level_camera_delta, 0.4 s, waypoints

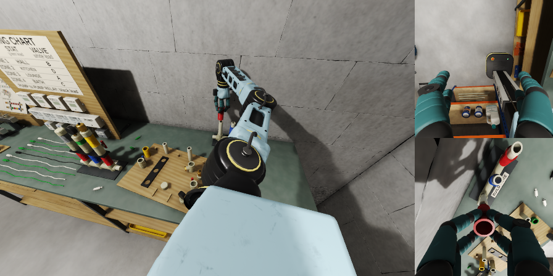R 79 415 687, -1 100 -1, 34 0 -94, 6, tips 19 -10 130, 19 12 130, -19 13 131, -19 -11 130. L -301 266 -270, 0 100 0, 27 0 96, 112, tips 19 66 131, 19 -66 131, -19 -66 131, -19 66 131. Base. Head -74 43. Camera 662, 0 68 73, 100 0 0

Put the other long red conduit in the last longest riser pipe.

R505517501500500500494t499506498i500490496m500490496r500509497 L500500500500500500500 B500500500 E501500
